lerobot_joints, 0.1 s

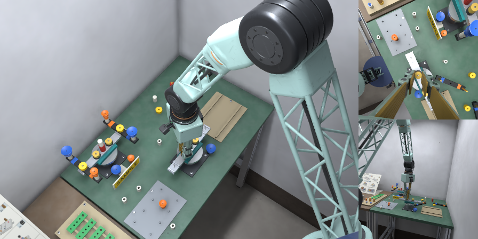R joints 8 30 125 0 26 114, 626 -83 128, 0 0 -100, 85 -52 0, 23. Torso joints 151. Base. Camera 240 432 1312, 34 -43 -84, -80 -60 -1
{"j1.pos": 7.9, "j2.pos": 29.5, "j3.pos": 125.0, "j4.pos": -0.2, "j5.pos": 25.6, "j6.pos": 113.9, "grip.pos": 13, "t1.pos": 150.5, "forward.pos": 0.0, "left.pos": 0.0, "turn_left.pos": 0.0}

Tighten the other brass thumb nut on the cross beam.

{"j1.pos": 7.9, "j2.pos": 29.5, "j3.pos": 125.0, "j4.pos": -0.2, "j5.pos": 25.7, "j6.pos": 114.7, "grip.pos": 19, "t1.pos": 150.6, "forward.pos": 0.1, "left.pos": 0.1, "turn_left.pos": 0.0}
